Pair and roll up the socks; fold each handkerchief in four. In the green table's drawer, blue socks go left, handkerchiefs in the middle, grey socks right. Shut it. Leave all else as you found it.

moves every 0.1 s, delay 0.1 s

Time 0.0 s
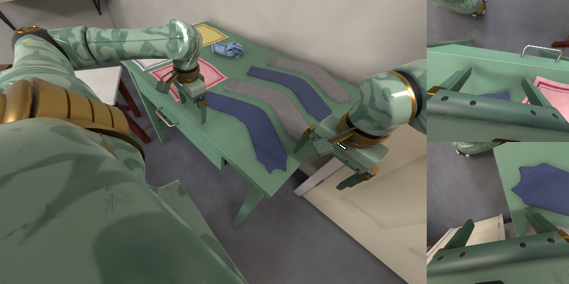C555 R564592295500600500441500581110e590523229 L482598351500600500440500580110e411543337 E553554

hold
R502499495500501500500 L502498499
R507498488500503500494 L505497499500498500494
R513496479500504500500 L509494498500497500500
R517495471500506500496 L513492497500496500496
R519494467500507500500 L516491497500496500500
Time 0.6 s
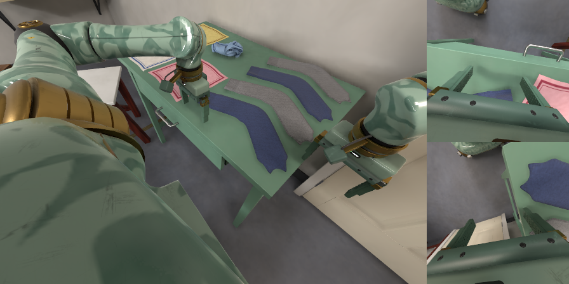C555 R569590287500600501446499584101e596521221 L486596350500600500437500577100e414540340 E553554

R521493466500508500496 L516491498500496500496
R521494465499508500500 L516491498500495500500
R520494465499508500496 L515491497500495500496
R520494465499507500500 L515491497500496499500
R520494466499507500496 L516491497500496499496
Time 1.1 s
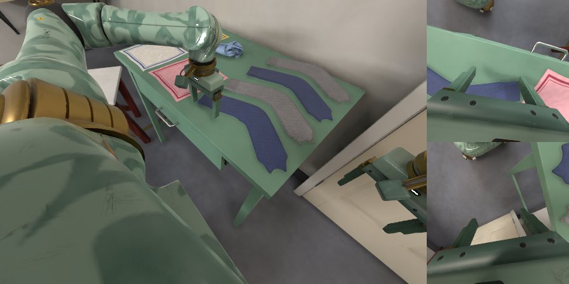C555 R580587269500600501458499591093e604519201 L494592349500600500430500572092e422533345 E553554

R521494466499508500500 L516491498500495500500
R521494466500508500496 L516491498500495500496
R520494465500508500500 L515491498500496500500
R520493465499508500496 L515491497500496500496
R520494466499507500500 L515491497500495500500
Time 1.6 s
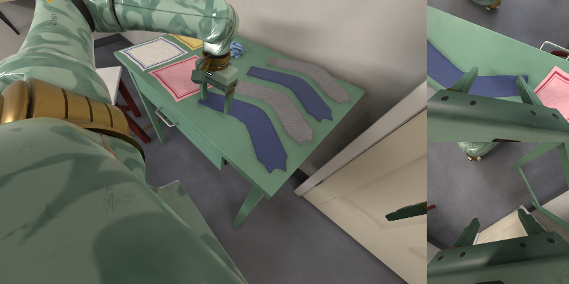C555 R590585253500600501471499596081e607517184 L502587348500600500425500566080e429527348 E553554

R521494467499507500496 L516491498500495500496
R521494467499507500500 L516491498500496499500
R520494466499508500496 L516491498500496499496
R520494466500508500500 L515491497500496500500
R520494467500507500500 L515492497500495500500e516491502
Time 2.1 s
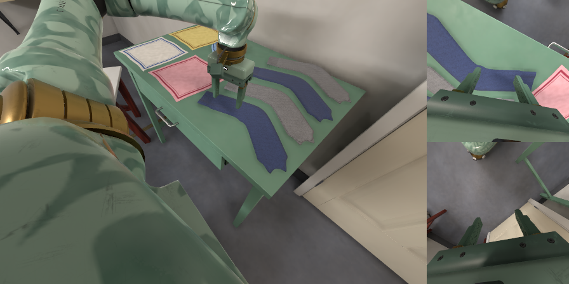C555 R602582234500600500484499599073e606518164 L511583347500600500420500559072e438521350 E553554

R518495471499506500500 L513493498500496500500e513495502
R514496478499505499500 L510494499500497500500
R508498486499503499500 L506496499
R502498494499502500497 L502498499501499499497
R500499499 L500499500500500499497
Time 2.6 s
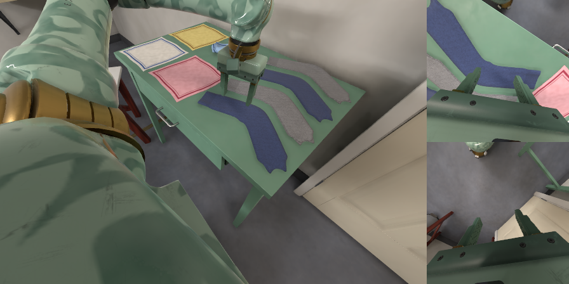C555 R609580222500600500493500600070e602520150 L516580347500600500416500554069e445517351 E553554

R500499500500500500500 L499500500500500500500
R500500500
hold
hold
hold
hold
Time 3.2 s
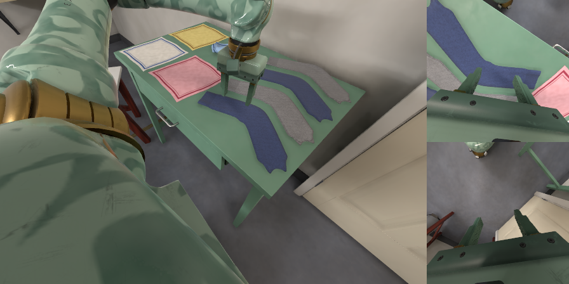C555 R609580223500600500493500600070e602520150 L516580347500600500416500554069e445517350 E553554

hold
L499499500
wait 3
B501502500
B503506501
B506511502
B509517503
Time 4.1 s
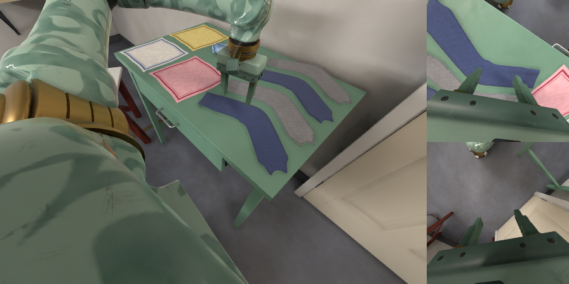C554 R609580223500600500493500600070e602520150 L516580347500600500416500554069e445517350 E553554

B511522503
B514527504
B516531505
B518536506
R499499501 B520539506
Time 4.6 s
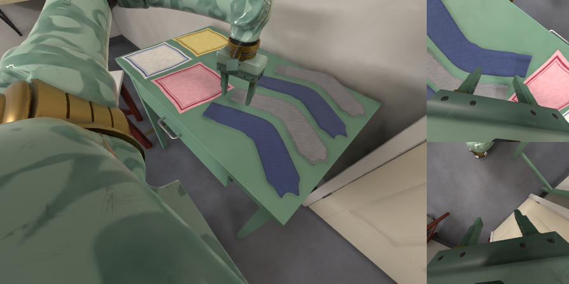C555 R609580223500600500493500600070e602520150 L516580347500600500416500554069e445517350 E553554

B522543507
B522545507
B523546507
B523546507
B523546508
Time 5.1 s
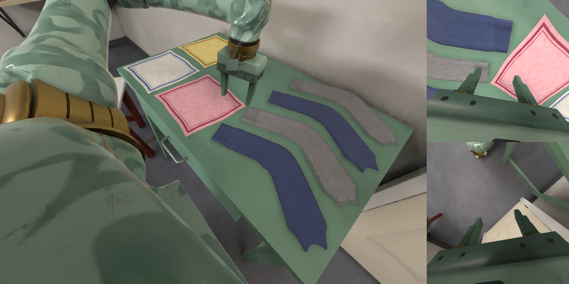C555 R609580223500600500493500600070e602520150 L516580347500600500416500555069e445517350 E553554

B523545507
B522543507
B520541507
B519538506
B518535505
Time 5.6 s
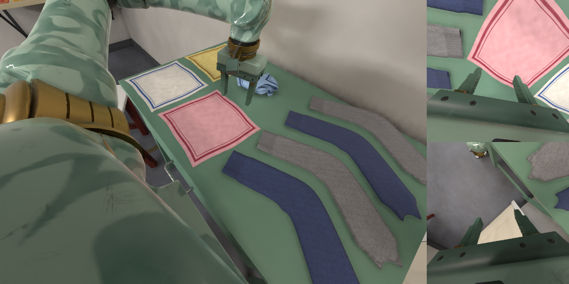C555 R609580223500600500493500600070e602520150 L516580347500600500416500554069e445517350 E553554

B516530505
B513526504
B510520503
B508515502
B505509502
